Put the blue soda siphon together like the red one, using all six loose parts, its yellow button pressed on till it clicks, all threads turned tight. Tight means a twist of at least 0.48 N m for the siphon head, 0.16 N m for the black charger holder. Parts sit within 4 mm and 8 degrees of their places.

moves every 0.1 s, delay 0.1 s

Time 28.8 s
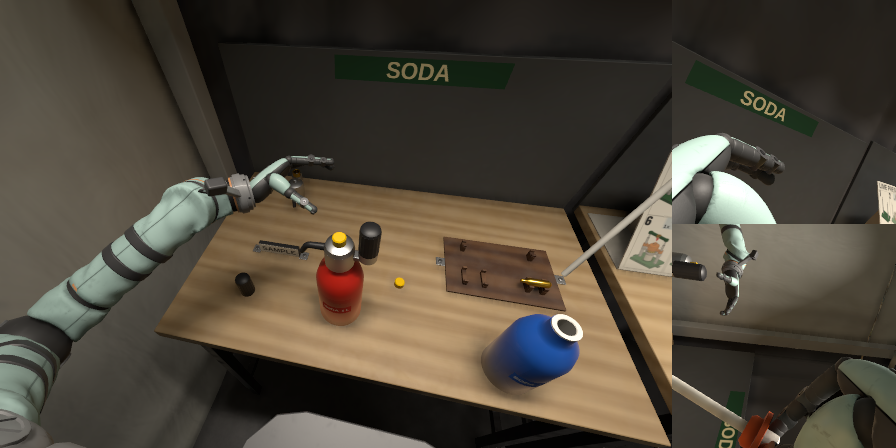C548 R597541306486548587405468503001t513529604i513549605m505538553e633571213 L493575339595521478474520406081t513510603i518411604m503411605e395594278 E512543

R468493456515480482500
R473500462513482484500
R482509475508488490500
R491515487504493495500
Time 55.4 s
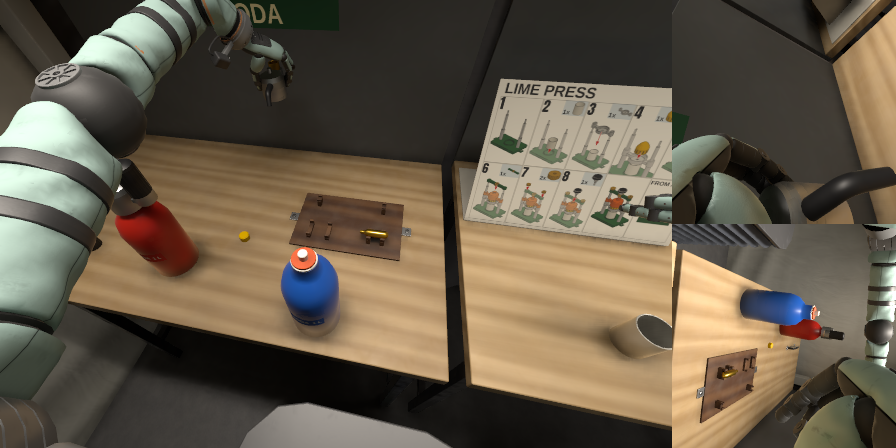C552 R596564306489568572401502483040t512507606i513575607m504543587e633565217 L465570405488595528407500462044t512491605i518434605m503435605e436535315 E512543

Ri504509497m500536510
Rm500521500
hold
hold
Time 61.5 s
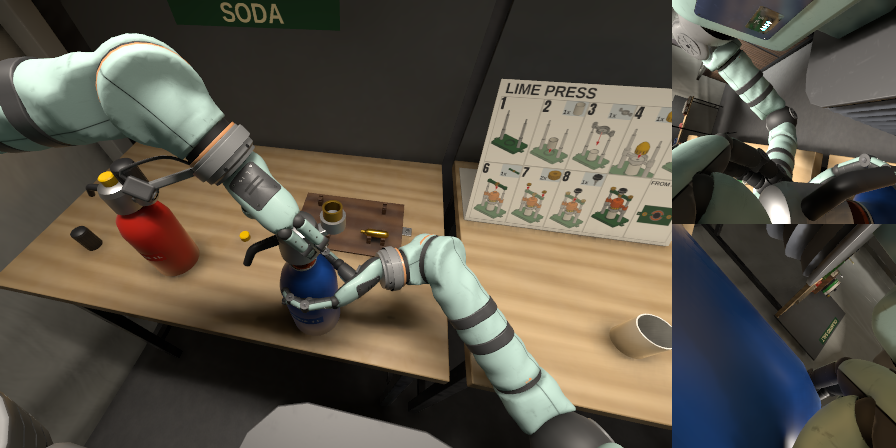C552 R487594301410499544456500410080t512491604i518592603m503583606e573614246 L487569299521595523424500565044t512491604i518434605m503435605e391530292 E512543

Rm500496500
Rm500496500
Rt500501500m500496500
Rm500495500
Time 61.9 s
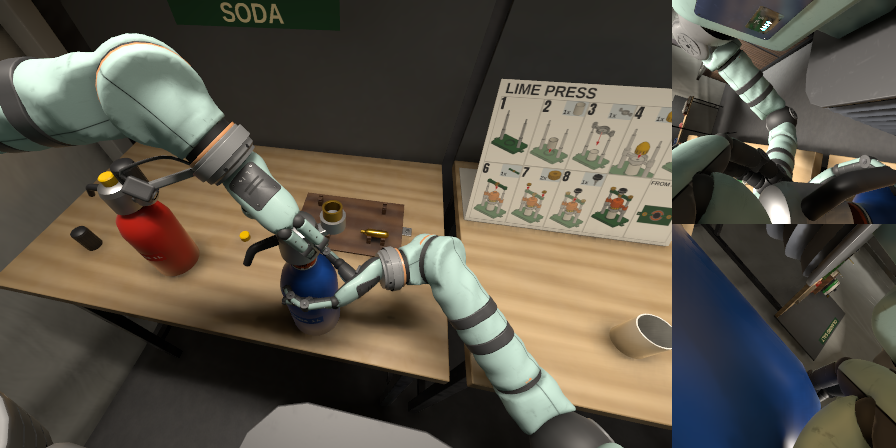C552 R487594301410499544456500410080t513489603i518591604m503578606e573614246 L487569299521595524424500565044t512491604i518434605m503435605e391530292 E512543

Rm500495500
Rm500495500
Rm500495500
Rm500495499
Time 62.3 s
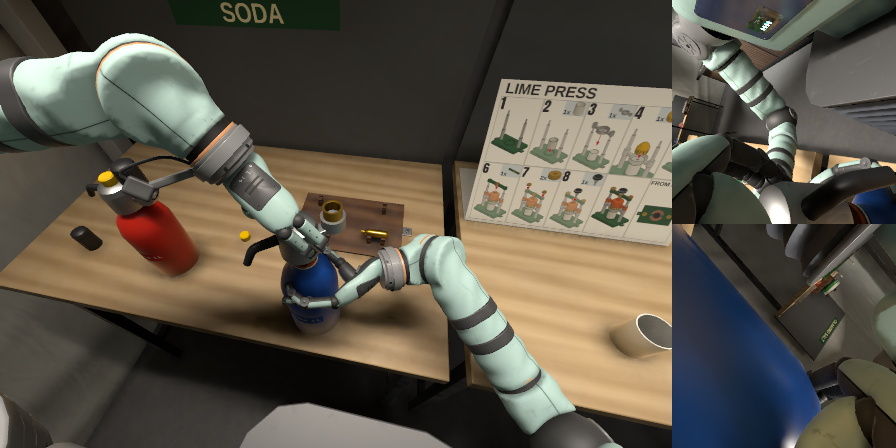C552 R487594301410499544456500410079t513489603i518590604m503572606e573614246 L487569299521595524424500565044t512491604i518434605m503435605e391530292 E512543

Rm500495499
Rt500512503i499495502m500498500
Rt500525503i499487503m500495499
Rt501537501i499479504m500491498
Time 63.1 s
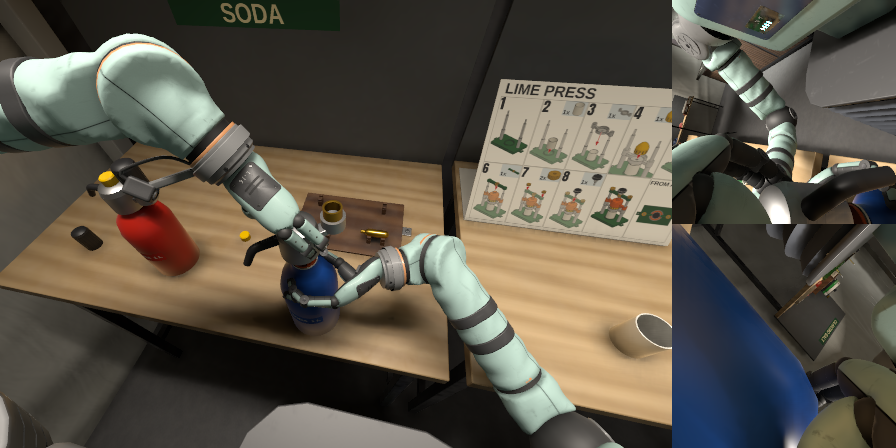C552 R486594301410499544456501410060t508502605i518583606m503567605e573614246 L487569299521595524424500565044t512491604i518434605m503435605e391530292 E512543

hold
L501498500501501500500
Rt510531497i499481502 L501498501503503500500
L501499502505504499500
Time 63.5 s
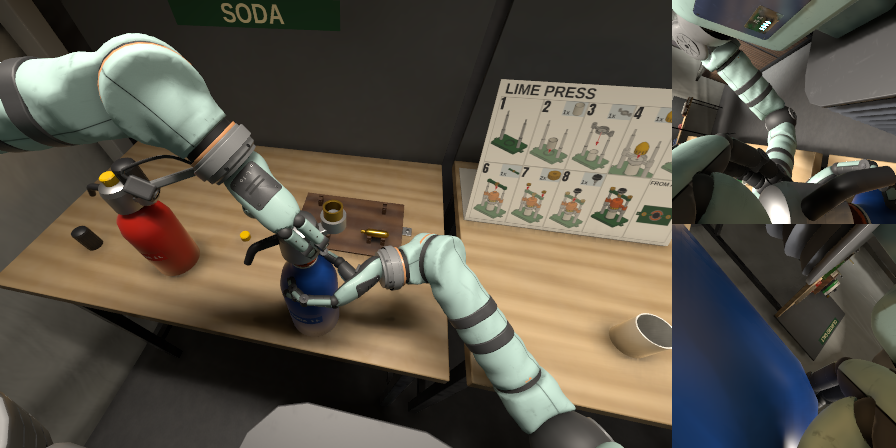C552 R486594301410499544456501410058t509502604i517581606m503566605e573614246 L487569300521595524425499566044t512491604i518434605m503435605e392530292 E512543

L501502501504502499500
L500505499
L500508499t503466491
L500510499
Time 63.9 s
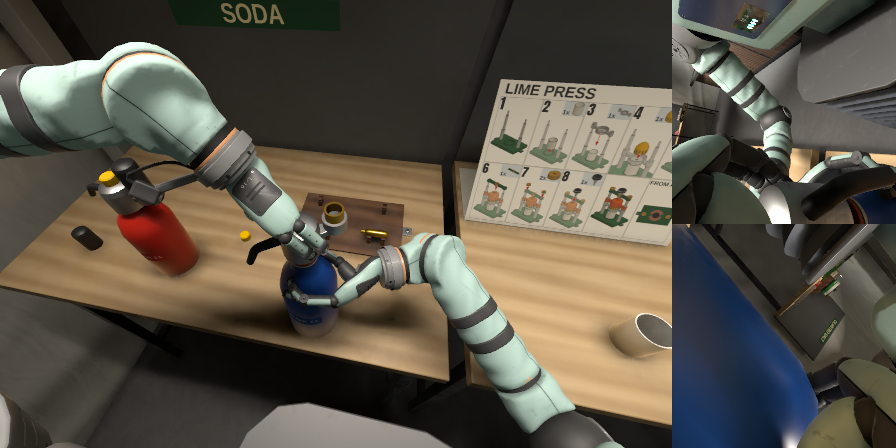C552 R486593301410499544456501410059t509502604i516582606m503566605e573614247 L487571300522593528427497568044t512491604i518434605m503435605e391531292 E512543

Rt510531497 L501510499
L501510500
L500511500
L500511499
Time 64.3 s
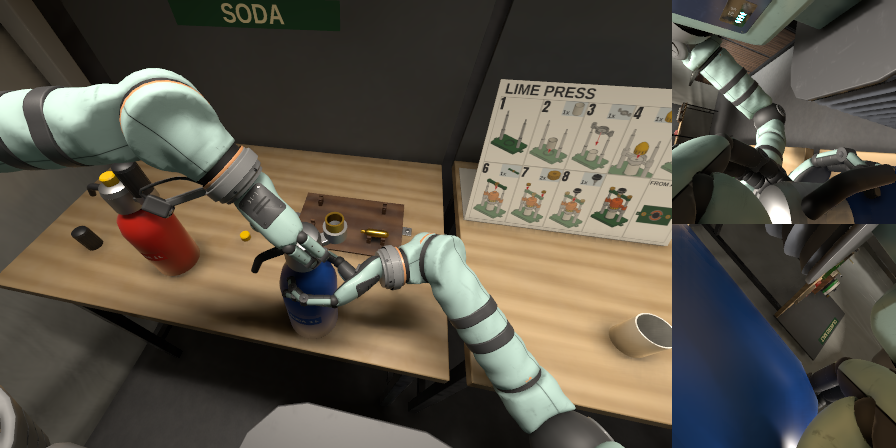C552 R486593301410499544456500410059t510502605i516582606m503566605e573614247 L487577300523593528427497568044t513491605i518434605m503435605e391534293 E512543

Rt510531497m500489498 L500506499
Rt504532496m501490497 L501501499
hold
hold
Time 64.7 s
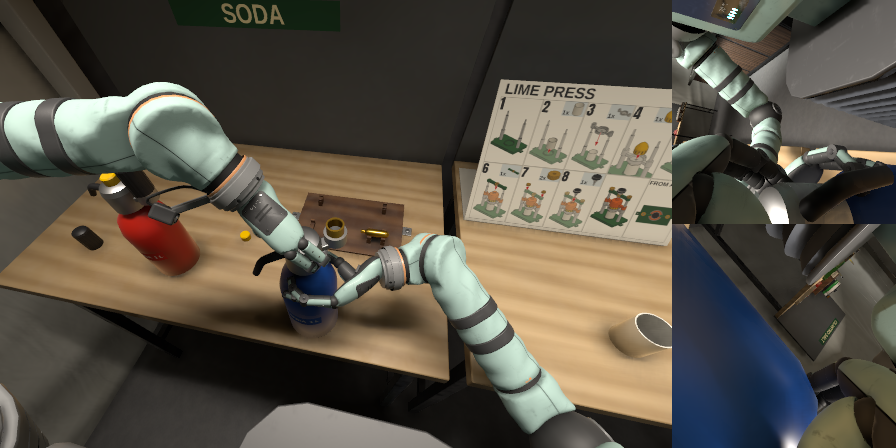C552 R486594301410499544456501410058t508503604i517583606m502566605e574615247 L487579301522593528427497568044t512492604i518434605m503435605e391534293 E512543

L499501501500522500500
Rt508531497 L498501502500544499500
L499500504499551499500
L500501504498548499500t502474495i499516497m501509497
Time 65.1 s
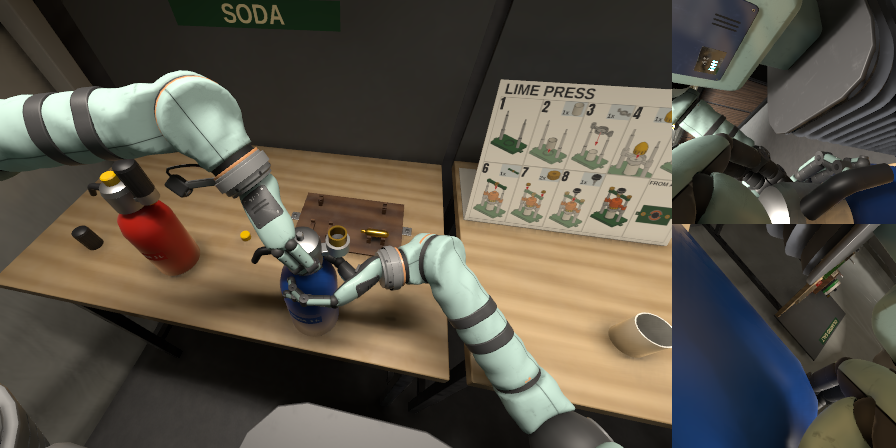C552 R486594301410499544456501410058t507504604i517582606m503566605e573615247 L487579301533593517461497592044t513491604i517434605m503435605e395537297 E512543

L500501502498530499500t500491499i500506499m500503499
Rt510531497 Lt500501500i500499500m500499500
L500500498501502501500t500501500i500499500m500499500
L501499499503501503500t500501500i500498500m500498500
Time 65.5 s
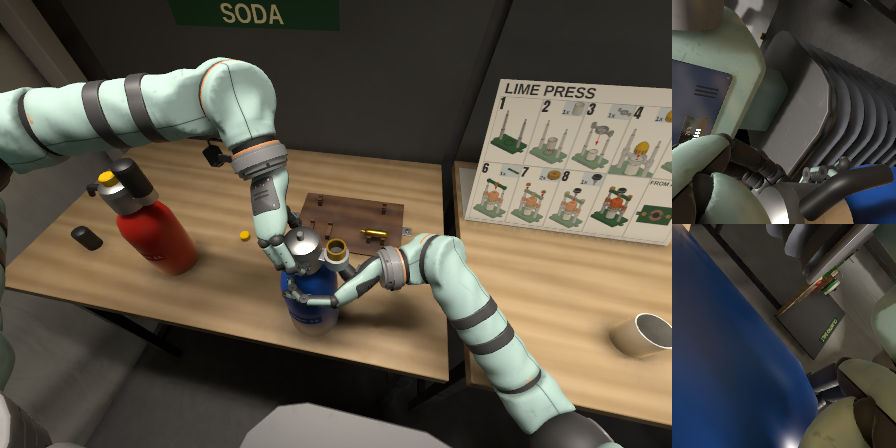C552 R486594301410499544456501410058t508504604i517582606m503566605e573615246 L486579301537593503496498600048t512494604i517433605m503434605e403538303 E512543

L503496499506500507500t500501500i500498500m500497500
L504493498510498512500t500504500i500494500m500494500
L505490497514497516500t500508500i500490500m500490500
Rt511531497 L505489496516497518500t500513499i500486500m500486500
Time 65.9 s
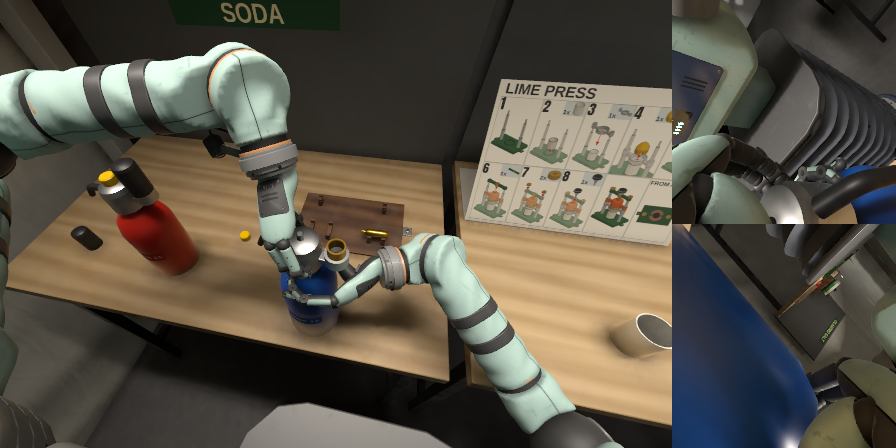C552 R486593301410499544456501410058t508504604i517582606m503566605e573614246 L487577301520596518495483598059t513498604i517427605m503427605e409532306 E512543

L505489496516497518500t500515498i500485499m500483500
L504490497516497517500t500509499
L503494498510498511500i500495499
Rt512532497i498479502 L501497499
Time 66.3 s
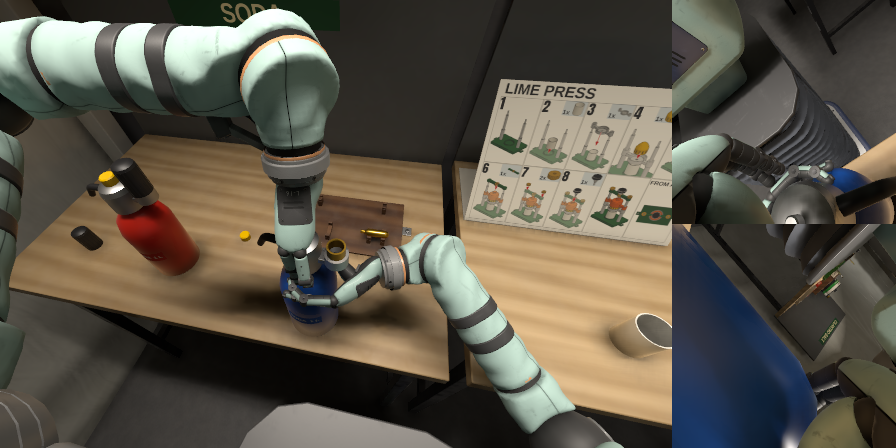C552 R486593301410499544456501410058t508503604i517582606m503566605e573614247 L488573300498593537498462593081t513512603i517412605m503412605e418524309 E512543

Lt500499500
hold
R500502500
hold
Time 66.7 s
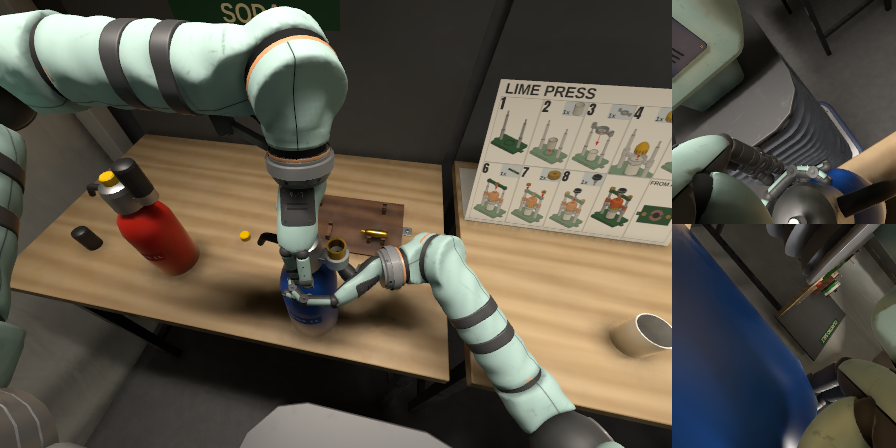C552 R486593301410499544456501410058t509503605i515582606m503566605e573614247 L488573300497592538498462592081t513510603i517411604m503411605e420523309 E512543

L493499502
L478499506
L471499514
L474500523
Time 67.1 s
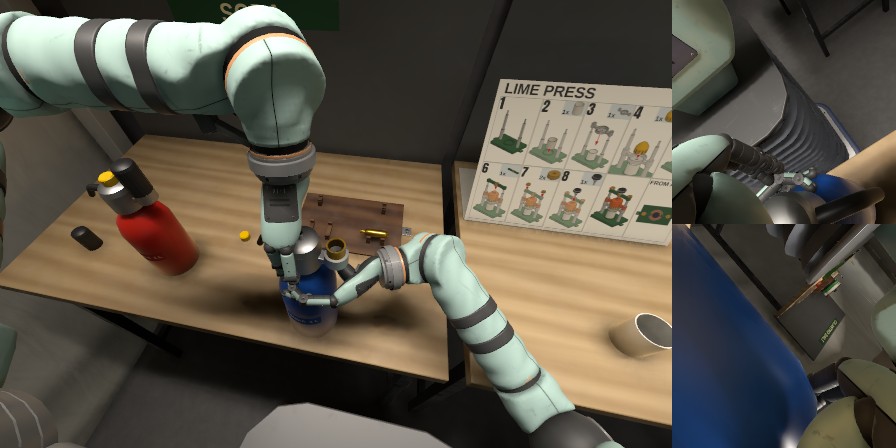C552 R486593301410499544456501410058t509503605i515582606m503566605e573614247 L480573304497593538498462592081t513511603i517411604m503411605e412522305 E512543

L484500530
L496500534
L508500533
L519500529
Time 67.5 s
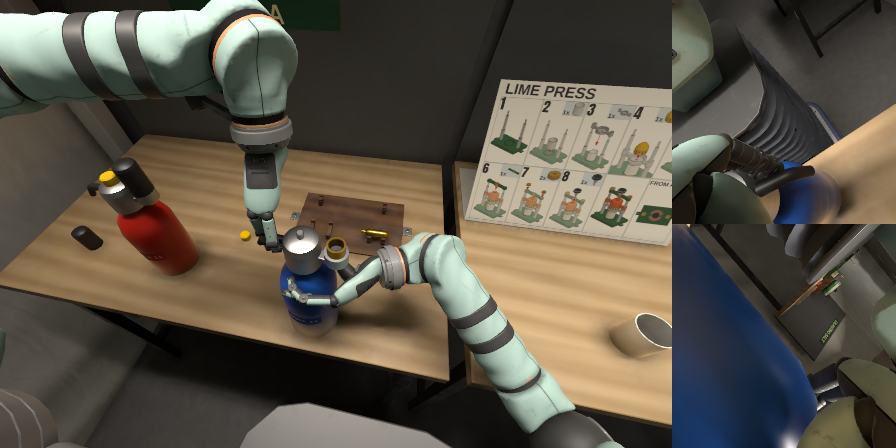C552 R486593301410499544456501410058t510503605i514581606m503565605e573614247 L477574318497593537498463593081t513511603i517411604m504407604e412522305 E512543

Rt511533496i501482502 L527501522501501500500
Rt504532497i503481502 L534501512m498504501
L536500500m497501500
L535500488m497499500
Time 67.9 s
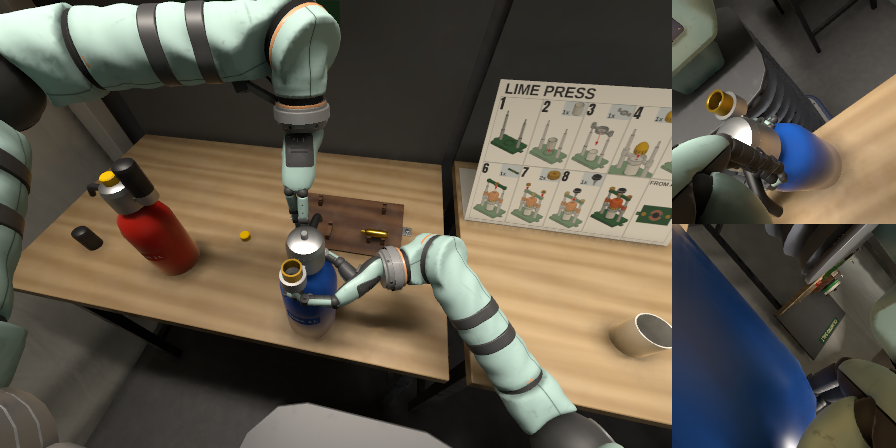C552 R486593301410499544456500410057t508503605i516581606m502565605e573615246 L490574324497593537499463593081t513511603i517411604m506412606e425523311 E512543

L529499478m497499500e521499505
Rt508531497i501481502 L521498470m496498499
L509498466m497497499
L497499465m498496499
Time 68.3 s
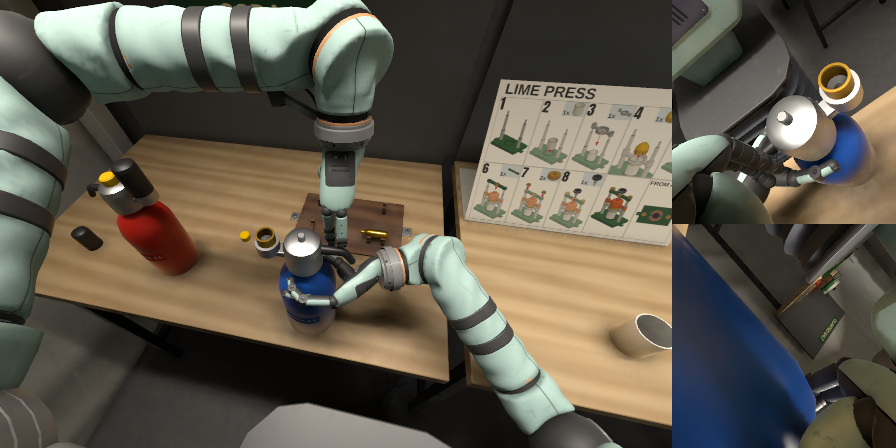C552 R486593301410499544456500410057t507504605i517581606m503565605e573615246 L499574312497592538499462592081t513510603i517411604m502413606e431523312 E512543

L485498469m499495499
Rt510531497i499480502 L475498475i501497499m501498500
L470499484m502500500
L467499495
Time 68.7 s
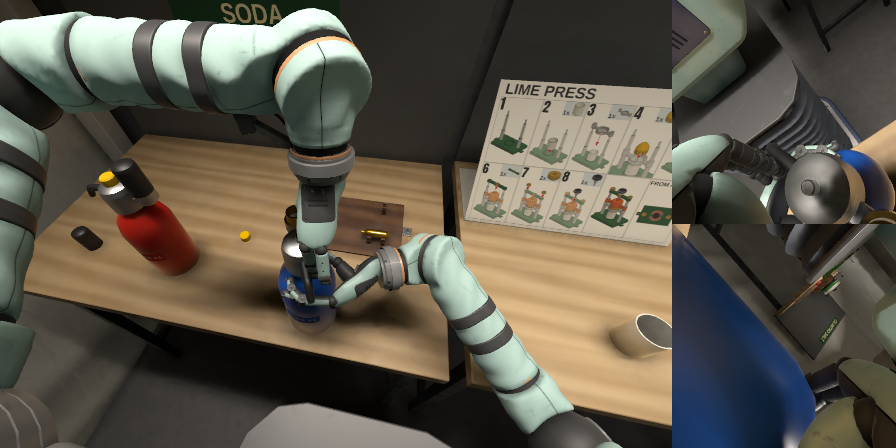C552 R486594301410499544456501410057t507504605i517582606m503565605e573614246 L489574301498592539498461592081t513510603i517413605m502409605e422523309 E512543

Rt511531497 L468499506i502496498m501501500
L471499517i502497499
L479499526500501501500
Rt512531497 L490500533
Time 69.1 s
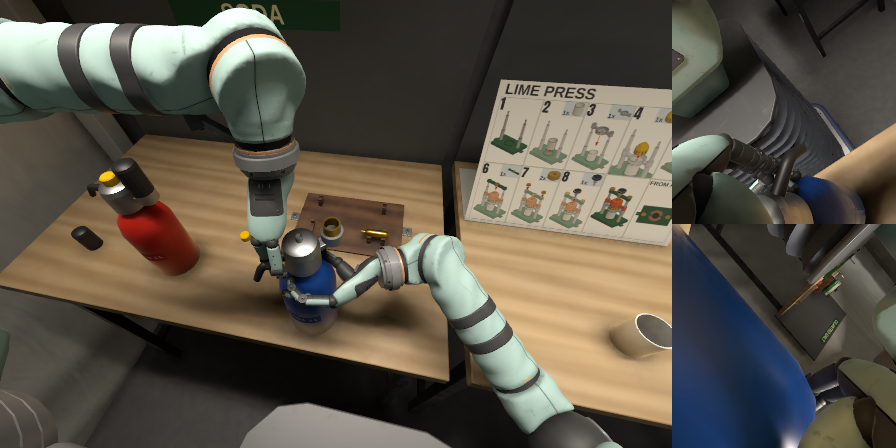C552 R486594301410499544456501410057t507504605i516582606m503565605e573614247 L477574308498593538499462593081t513510603i517409603m503410605e410523304 E512543

L502500534i502501500
L513500532
L522500526i500501500m500504501
Rt512532496i499481501 L531501518501500500500i499499500m498506502
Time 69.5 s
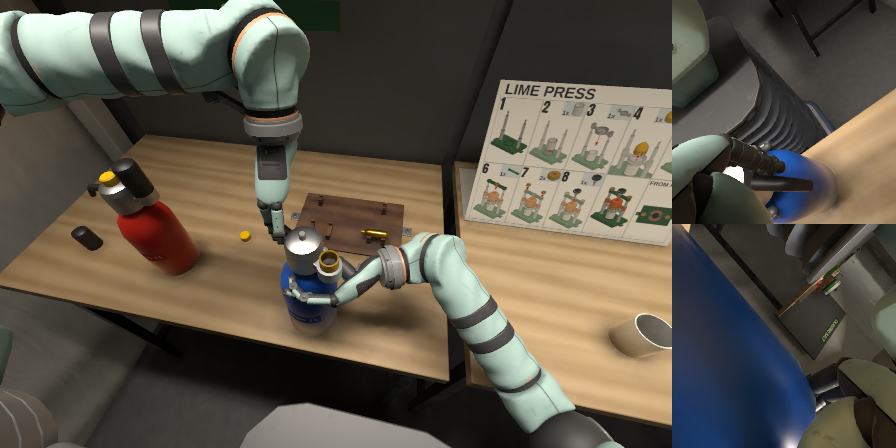C552 R487593301410499544456501410057t509503605i515581606m503564605e574614246 L481575322498593537500463593081t512511603i519413605m507409605e416523307 E512543

L536501507m497503501
L536500495
L532499484m496500500
L525499474m496499500
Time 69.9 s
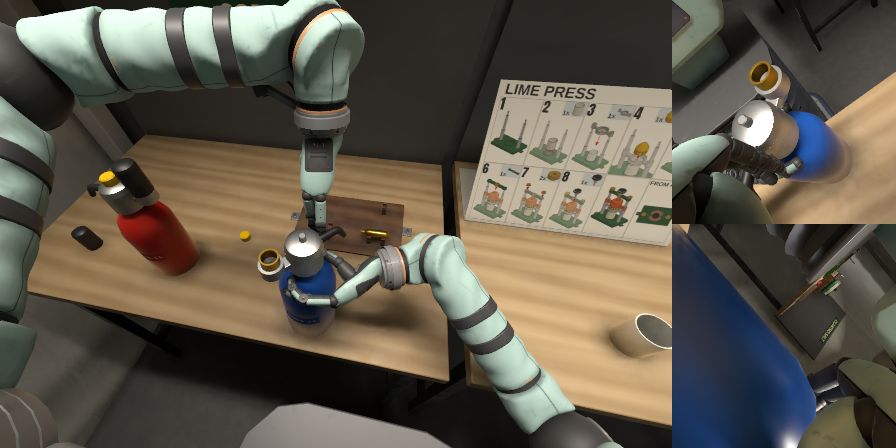C552 R486593301410499544456501410056t509505605i514581606m502566605e573614246 L494575322497593538500462593081t513510603i518411604m506413606e427524311 E512543

L515499467m496498499
L504498465m497497499
Rt505528496i503482502 L492498467m498496499
L481498471m500497500
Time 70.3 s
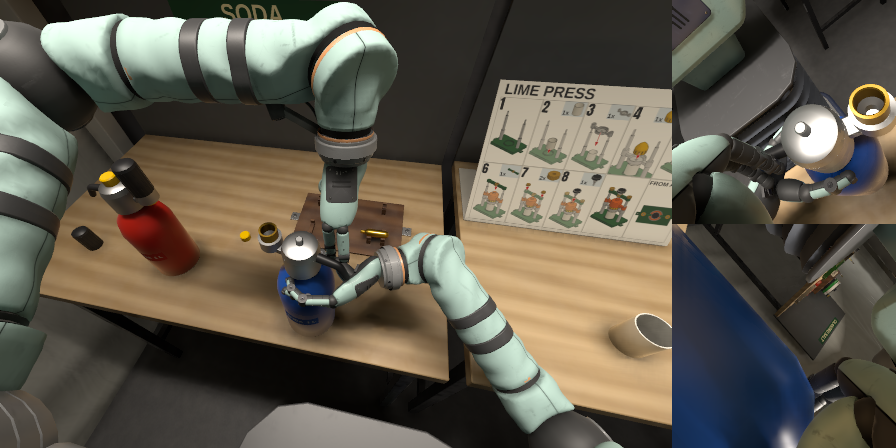C552 R486593301410499544456501410052t509508605i513579606m503566605e573614247 L498575308498592538500461592081t513510603i518413605m501412605e431525313 E512543

L473498480499501500500m502499500
L467499489i501497499
L466499500i501497499m502500500
L469499512i502497499
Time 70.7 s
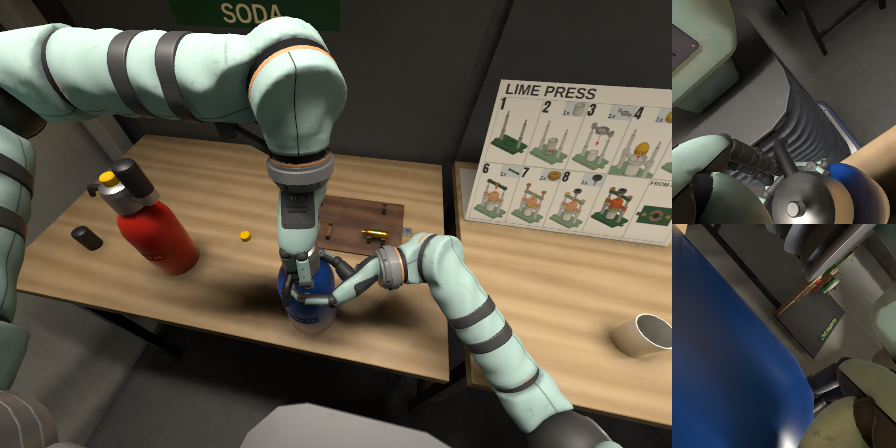C552 R486593301410499544456500410051t507508605i514579607m503565605e573614247 L484575302499592538500462592081t513510603i517411604m503410605e416525308 E512543

L476499521i502498499
Rt508528497i502485502m501492498 L484499529
L495500533
L506500533
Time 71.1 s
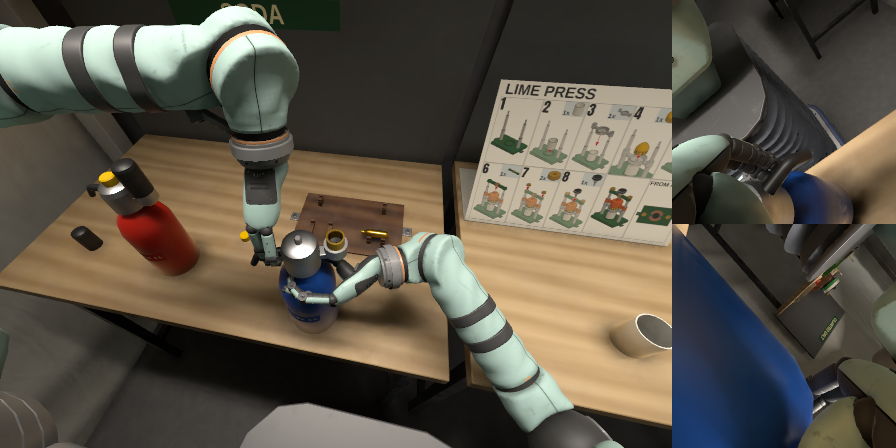C552 R486593302410499544456500410053t507506605i514579607m503564605e573614247 L476575313498593537500463593081t513511603i518409603m503407605e410524305 E512543

Rt509530496i502484501 L517500529i500502501
L527500523m498506501
L535500513m497505501
L538500502m497502500
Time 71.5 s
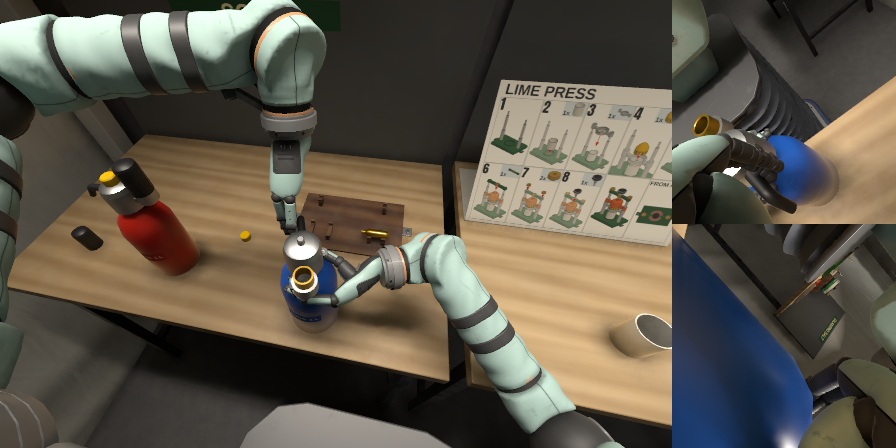C552 R487593301410499544456500410051t507506605i514576607m503564605e574614246 L484576323498593537501463593081t512511603i518410604m507411605e418525308 E512543

Rt511530496i502488501 L535500490m496501500
L530499478m496500500
L521498470501500499500m496498500
L510498465m497497500
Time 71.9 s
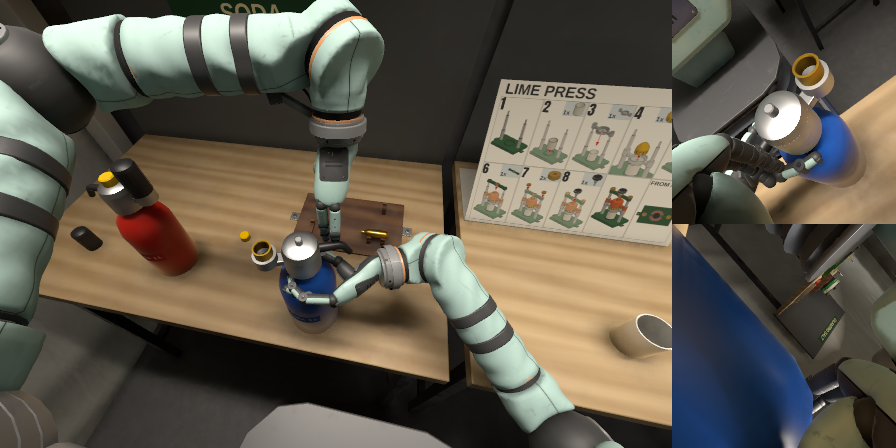C552 R486593301410499544456500410051t507507605i514577607m503564605e573614246 L498576316498592538501462592081t513510603i518411604m503414606e431526313 E512543

L498499465m498496499
L486499468m500496499
L477498474m502499499
Rt512529496m500493498 L469498483i500497499m502500500
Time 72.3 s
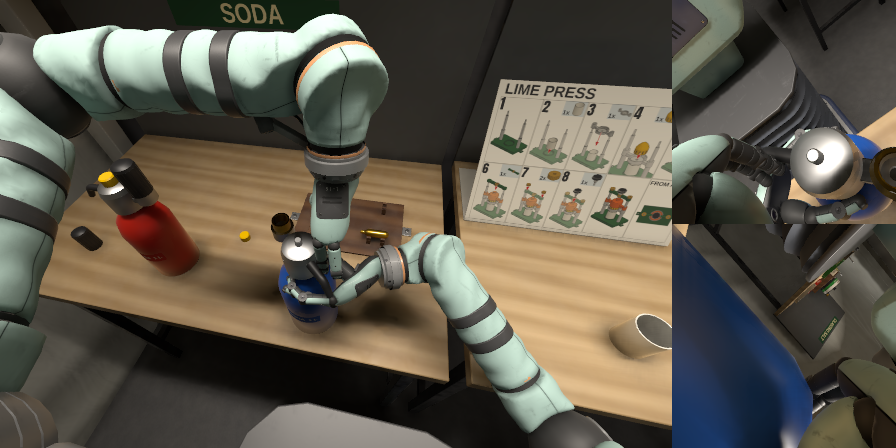C552 R486593301410499544456500410051t508507605i514577607m503564605e573614246 L495576304499592539501461592081t513510603i518413605m501410605e429527312 E512543

L466499494499501501500
L466499505i501496499
L475499509m501500500
L489498505
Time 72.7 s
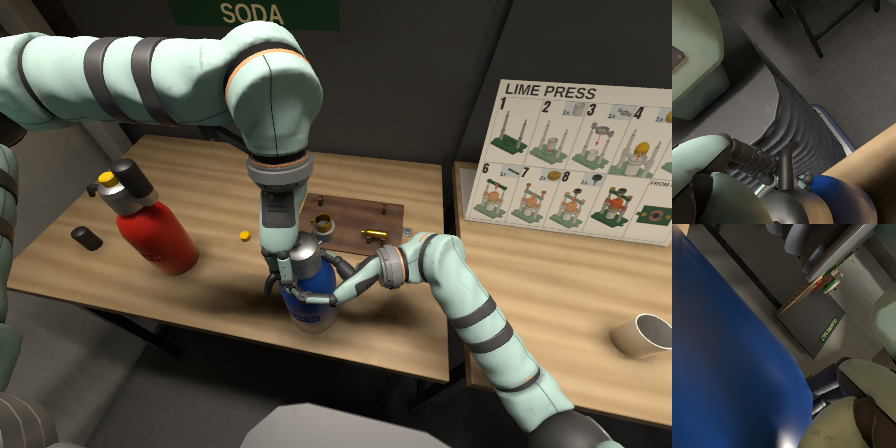C552 R486593301410499544456500410051t508507605i514577607m503564605e573614247 L481576303499592538501462592081t513510603i517410604m503410605e415527307 E512543

L498498501
Rt513530496i501487501
Li502502500
hold
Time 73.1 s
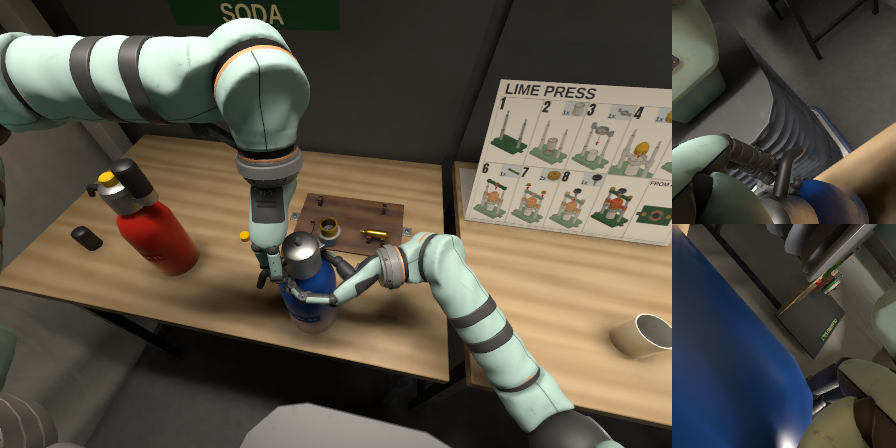C552 R486593301410499544456500410051t508507605i514577607m503564605e573614247 L479575303498593538501462593081t512511603i517408603m504410605e412526306 E512543

Li502502500
Li501501500
hold
hold
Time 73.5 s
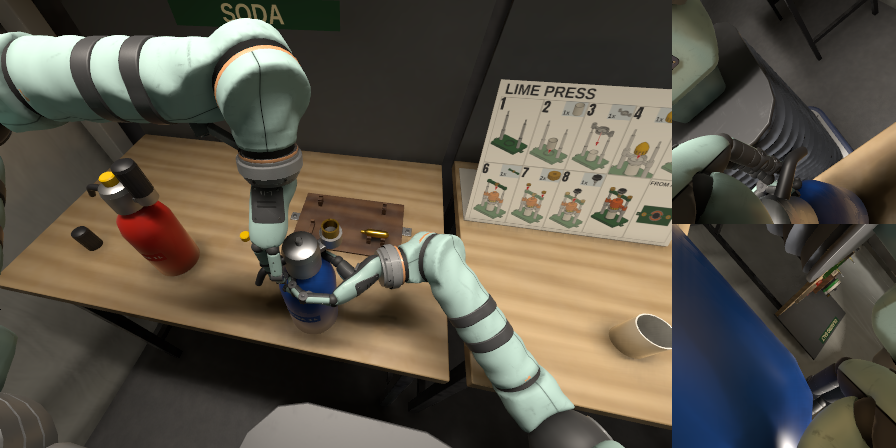C552 R486593302410499544456501410051t509507605i514577607m502564605e573614247 L479575303498593538502462593081t512511603i519412605m504410605e412526306 E512543

hold
hold
Li500498499
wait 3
Li499498499
hold
Rt514530495i501487501 Li499497499
L504499496501498499500i500497499
L509500491503495498500
Rt505528496i503485501m501492498 L515500490503493499500t500490501i500507501m500506500
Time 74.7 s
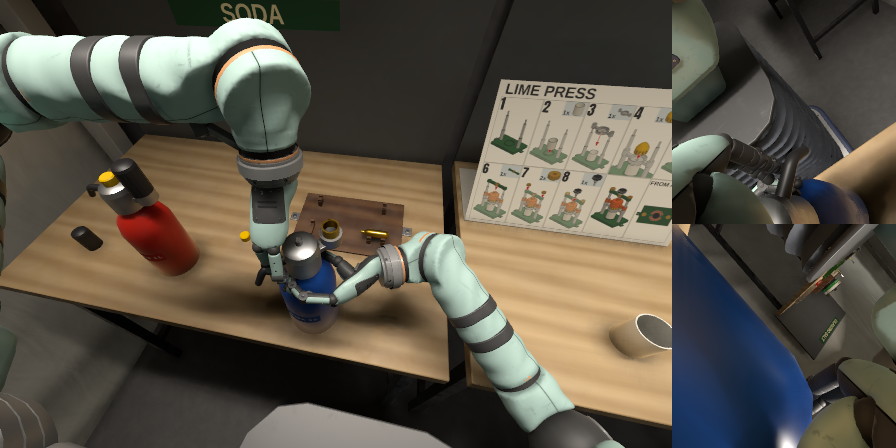C552 R486593301410499544456501410050t509507605i513577607m502564605e573614247 L480575303498592538500462592081t513510603i517410604m504410605e412526306 E512543

L519499493502492499500i500513501m500512500
L516500497496494499500t500491501i500508501
L507504500488497499500i500505500m500505500
L500507503482499498500t500495501
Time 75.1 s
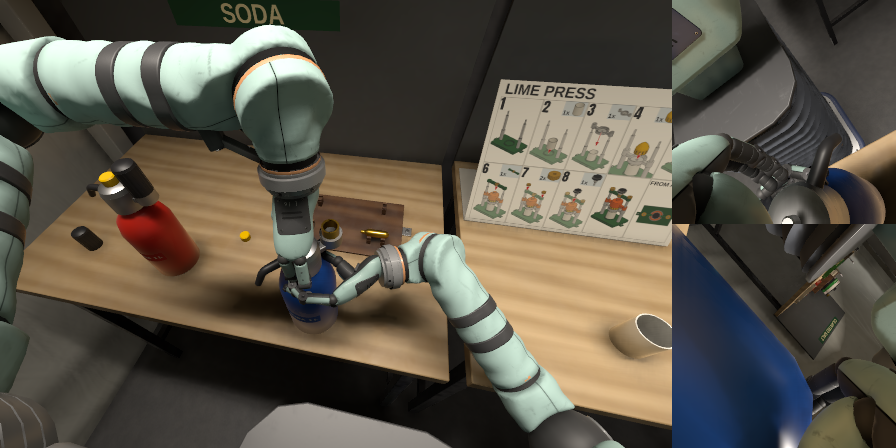C552 R486593301410499544456500410050t507507605i514576607m503564605e573614247 L487576300496593536490464593068t513501604i517420605m504421605e417530310 E512543

L498508503479500497500t500499500m500501500
Rt508527496 L499508503480500497500t500499500
L500506503484500498500
L500504501490500499500t500495500i500505500m500505500
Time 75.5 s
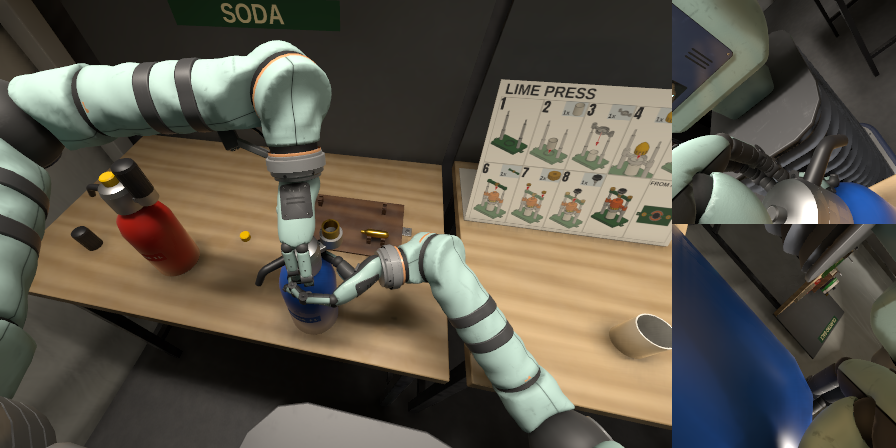C552 R486593301410499544456500410049t507508605i514576607m503564605e573614247 L487580301500600507488493599064t513499604i517422605m504422605e417537310 E512543

L500501500496500500500
Rt509527496 L500499499t500495500i501505500m500505500
L500499499500500500500t500495500i501505500m500505500
Lt500495500i500505500m500505500
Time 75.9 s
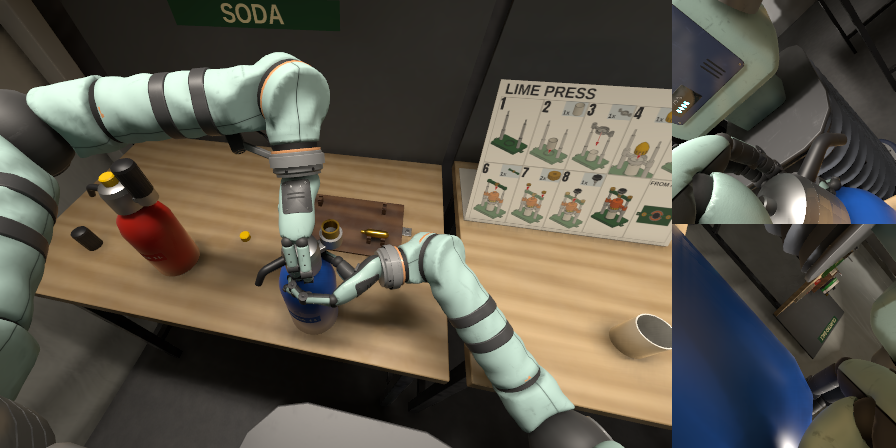C552 R486593301410499544456500410049t507508605i514576607m503564605e573614247 L487581301500600500489500599054t513494604i518428605m504427605e417538310 E512543

Lt500501500i500505500m500505500
Lt500501500i500502500m500505500
Rt510527496 Lt500494500i500503500m500501500
Lt501479498i499511499m500504499
Lt502467493i499519497m500508498
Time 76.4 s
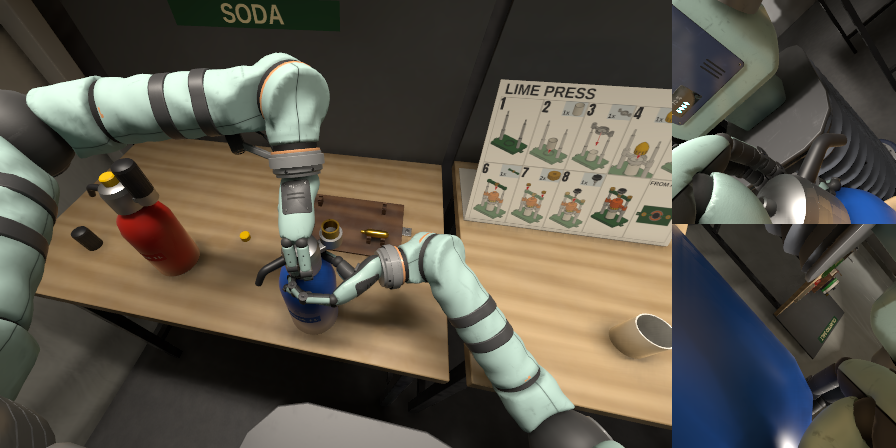C552 R486593301410499544456500410049t507508605i514576607m503564605e573614247 L486581301500600500489500599048t512492604i518431605m504432605e416538310 E512543

Lt503465491i499522495m500511497
Li500522495m500512497
Lt503472494i500520496m500511498
Rt511527496i502486501
Lm500510498
L500500499500508500500
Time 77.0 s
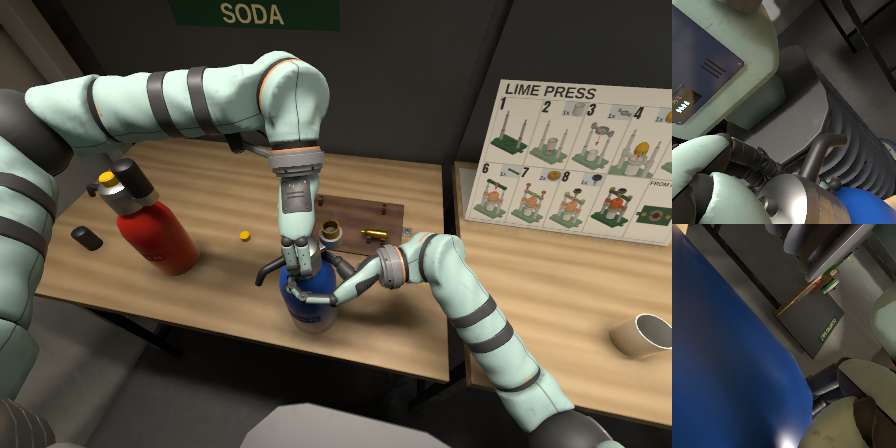C552 R486593301410499544456500410049t508508605i514576607m503564605e573614247 L486581301500600501488499599045t512490605i518432605m504433605e416538310 E512543

Rt506527496i503486501 L500500499500521500500
L500500499499530501500
L500500500499533501500
L500500500500534500500
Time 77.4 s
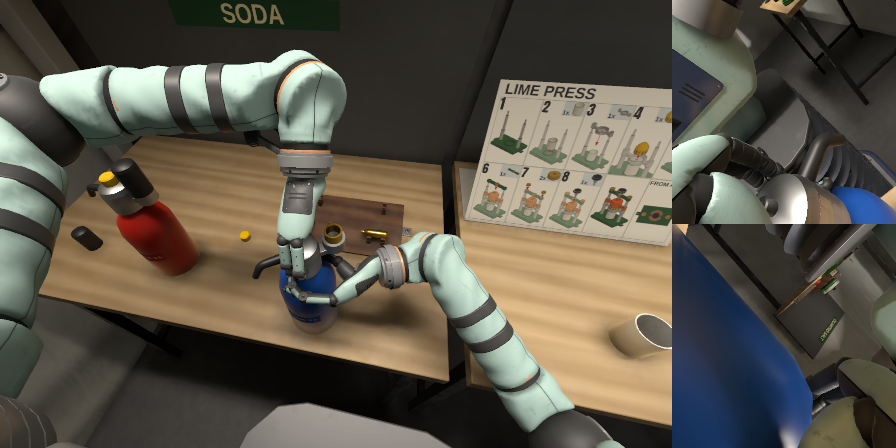C552 R486593301410499544456500410049t507508605i514576607m503564605e573614247 L486581301500600501521499598045t513490605i518432605m503433605e425533313 E512543

L500500500500534500500
L500500500500534501500
L500500500500534501500t499471493
L499500501500534501500t497470492i500521496
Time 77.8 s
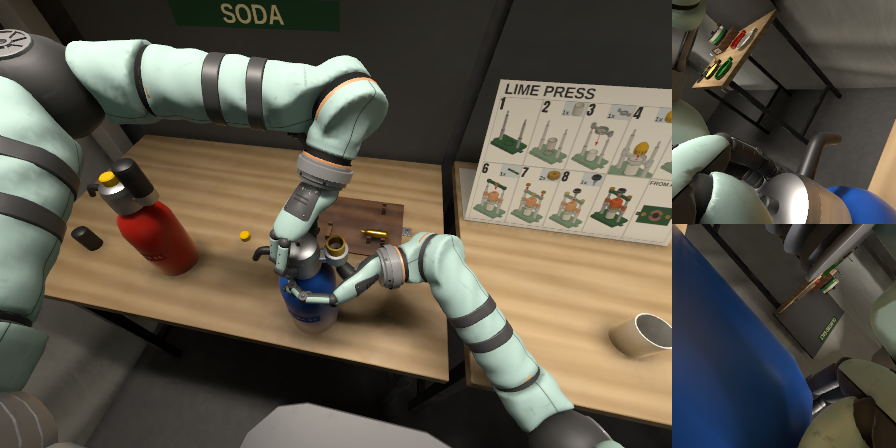C552 R486593302410499544456500410049t507508605i514576607m503563605e573614247 L486581302500600501561499579044t516490605i517432605m503434605e433526313 E512543

L499500501500534500500t495469492i501522495
L500500501499527500500t493468491i502524495m502509498
Rt508527497i502486501 L500500502500514501500t490468491m502509498
Lt488467490i502526494
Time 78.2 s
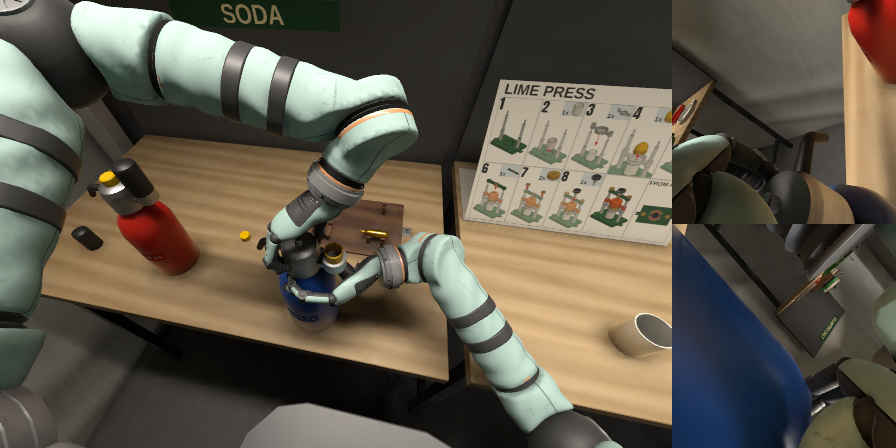C552 R486593302411499545455500411048t506508604i514575607m503563605e573614247 L487581302500600500589500545043t522489604i515431605m502435605e440518312 E512543

L500501500500503500500
L500501499t488467490i500523494m502510498
hold
L500501499501509499500
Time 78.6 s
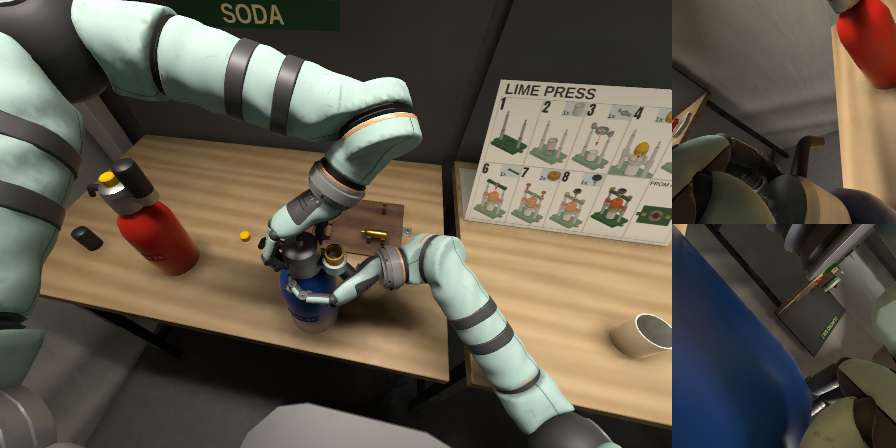C552 R486593301411499545455500411048t506509605i514575607m503563605e573615246 L486581302499600500591501542042t519489604i517433605m502435604e441517311 E512543

L501501499501521499500t488466489m503510498
L501501499500523500500
Rt509525497 L500501499500514500500t486466489i500520496
hold
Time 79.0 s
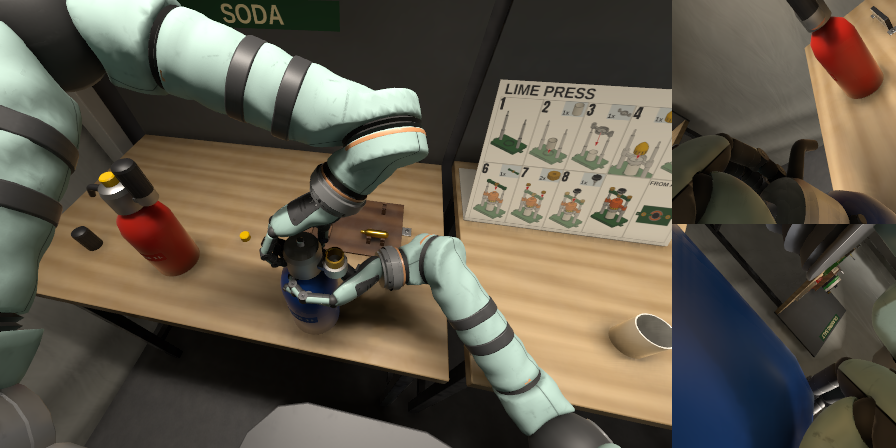C552 R486593301411499545455500411046t504510604i514575607m503562605e573615246 L486581302499600500597501523042t520489605i517435605m502434604e443513310 E512543

L499501499t484466489m503511498
Lt483466488
L499501499500506499500
L499501499500513499500
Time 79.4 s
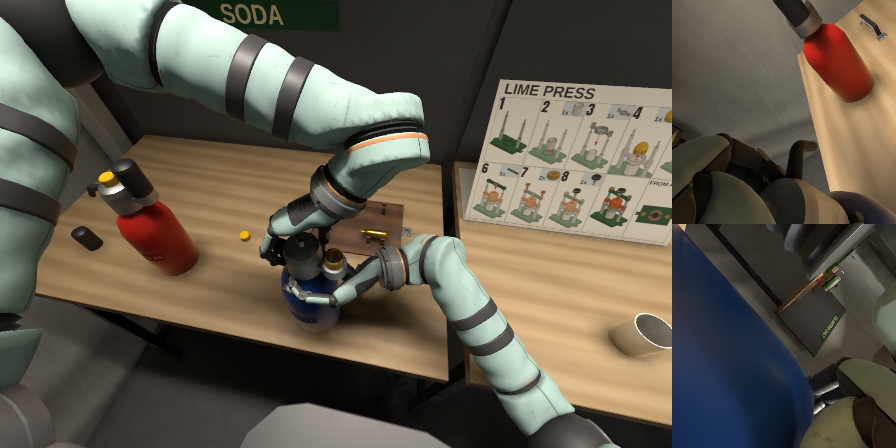C552 R486593301411499545455499411045t503511604i514575607m503562605e573615246 L487581302499600500598501519042t519489605i517435605m502434604e444513310 E512543

L499501499500514499500
hold
hold
hold
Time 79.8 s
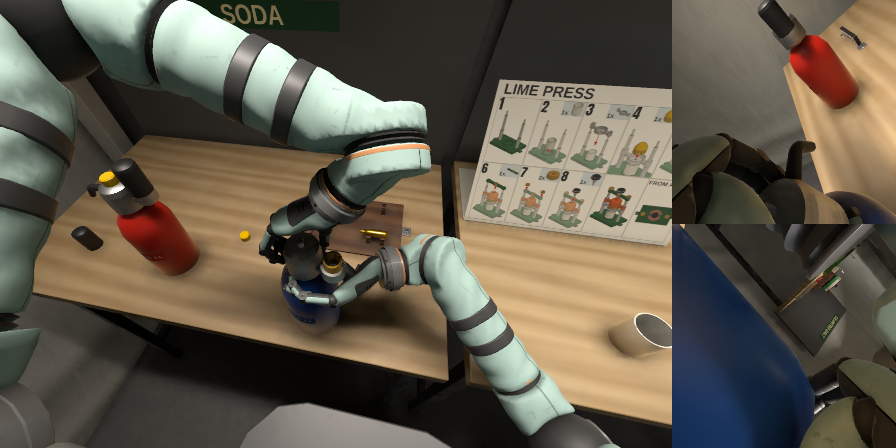C552 R486593301411499546454499411044t503512604i514576607m503562605e573615246 L487581302499600500600501509042t519489604i517436605m502434605e444511310 E512543

Lt494481497i501510498m501506499
Lt501500500i500500501m500501500
Lt500501500i500499500m500499500
Lt498501500i500498500m500498500
Lt497501500i500498500m500497500
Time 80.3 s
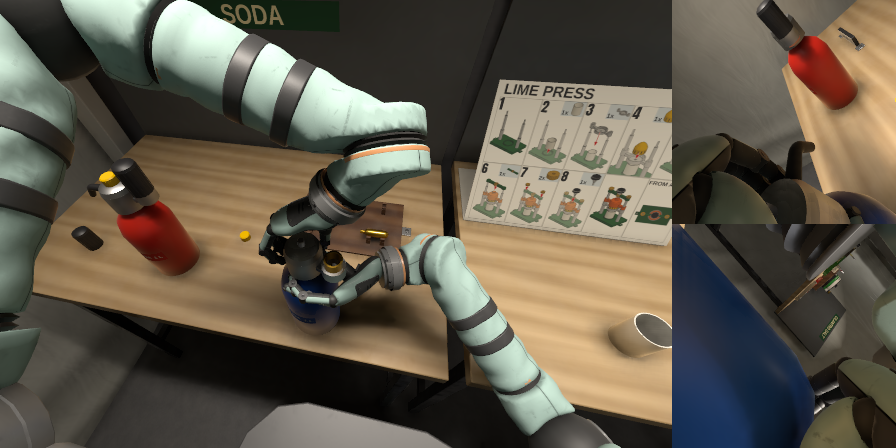C552 R486593302411499545455499411044t503512604i514576607m503562605e573615247 L486581302499600500600501507045t522491604i517434605m502433605e444511310 E512543

Lt498502500i500497500m500497500
L500500500500501500500t495508500i500491500m501492500
Lt492508500i500490500
Lt492505500i500494500m501496501
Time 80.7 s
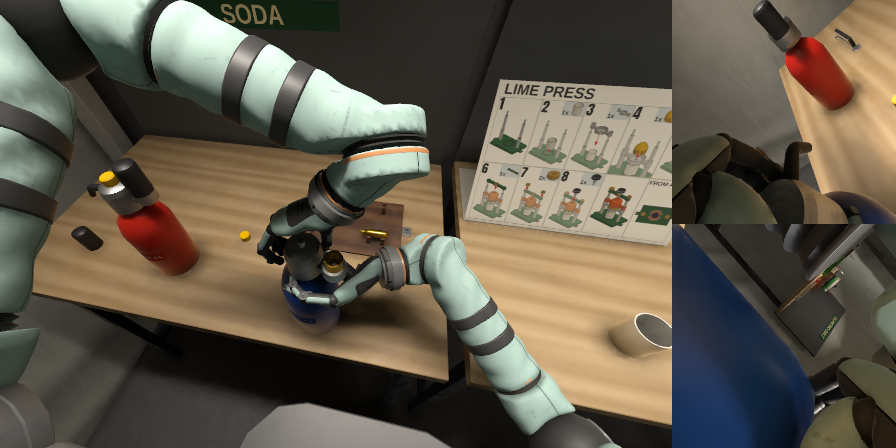C552 R486593301411499545455499411044t503512604i514576607m503562605e573615246 L487581302500600500600500506056t519496605i517428605m502427605e445511310 E512543

Lt496500500i500499500
L499497500t499501500i500498500m501497500
L499493499t500501500
L500485499
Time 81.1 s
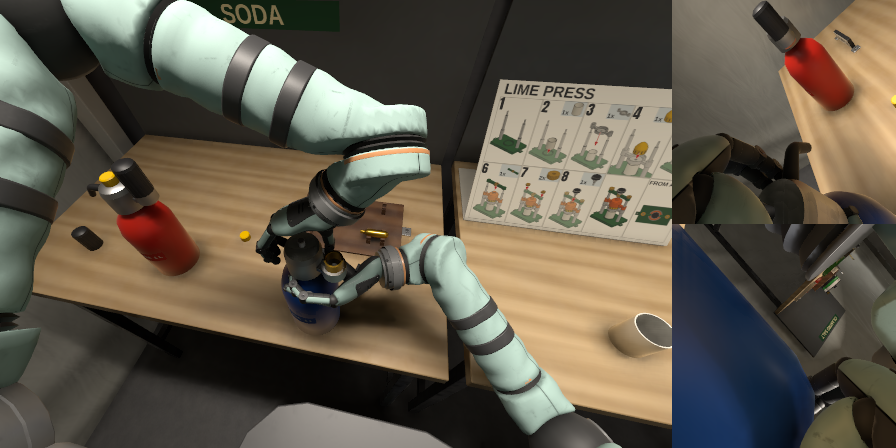C552 R486593301411499545455499411044t503512604i514576607m503562605e573615246 L487581302500600500600500506062t513499604i517424605m503424605e444511310 E512543

L500476500
L499470500t500498500i500501500m500501500
L499466500t500490500i500505500m500504500
L500466500t500497500i500501500m500501500
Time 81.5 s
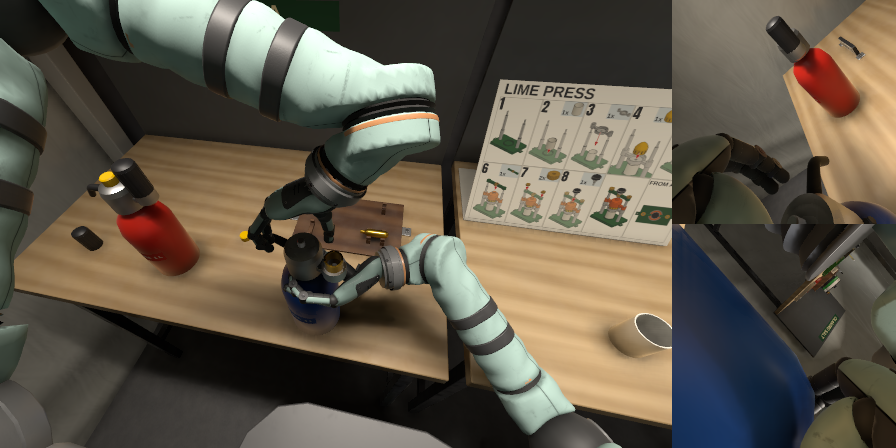C552 R486593301411499545455499411044t503512604i514575607m503562605e573615246 L486570302500600500600500506064t513499604i517423605m504422605e442501304 E512543

L500469500t500490500i500506500m500504500
L500475500t500503500i500499500m500500501
L499483500m500500501
L499491500m500499500
